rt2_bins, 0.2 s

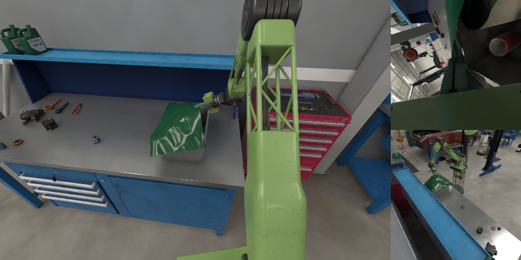R 872 83 305, 33 83 -46, -17 -42 -89, 2. Base. Camera 25 184 854, 76 -10 -64, -13 -99 0

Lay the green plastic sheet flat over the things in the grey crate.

0 123 112 109 130 128 129 241 128 128 128
